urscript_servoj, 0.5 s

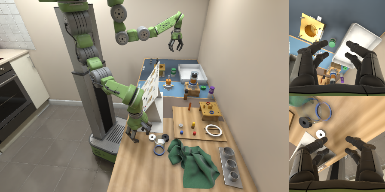R joints 29 11 40 55 136 136 -140, 517 -406 96, 3 11 -99, -46 -88 -11, 46, tips 18 -31 146, 18 30 147, -18 30 147, -18 -30 147. L joints 37 2 81 32 115 153 -59, 457 477 234, 0 0 -100, 73 68 0, 45, tips 18 31 146, 18 -30 146, -18 -31 147, -18 32 146. Torso joints 778. Base. Camera 741 -836 683, -34 74 -59, 92 40 -2
servoj([0.5047, 0.1836, 0.7058, 0.9518, 2.3696, 2.3712, -2.4498]) # right
rq_move(163) # right
set_thumb([0.018, -0.031, 0.146]) # right
set_index([0.018, 0.030, 0.147]) # right
set_middle([-0.018, 0.030, 0.147]) # right
set_ring([-0.018, -0.030, 0.147]) # right
servoj([0.6436, 0.0263, 1.4222, 0.5557, 2.0146, 2.6788, -1.0248]) # left
rq_move(163) # left
set_thumb([0.018, 0.031, 0.146]) # left
set_index([0.018, -0.030, 0.146]) # left
set_middle([-0.018, -0.031, 0.147]) # left
set_ring([-0.018, 0.032, 0.146]) # left
set_torso([0.778])
set_base([0.000, 0.000, 0.0000])

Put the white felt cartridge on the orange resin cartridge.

servoj([0.3848, 0.2234, 0.5892, 0.9309, 2.5198, 2.1767, -2.5215]) # right
rq_move(162) # right
set_index([0.018, 0.031, 0.147]) # right
set_middle([-0.018, 0.031, 0.147]) # right
set_ring([-0.018, -0.031, 0.147]) # right
servoj([0.6439, 0.0251, 1.4237, 0.5557, 2.0145, 2.6793, -1.0255]) # left
set_index([0.018, -0.031, 0.146]) # left
set_ring([-0.018, 0.031, 0.146]) # left
set_base([0.000, 0.000, -0.0002])
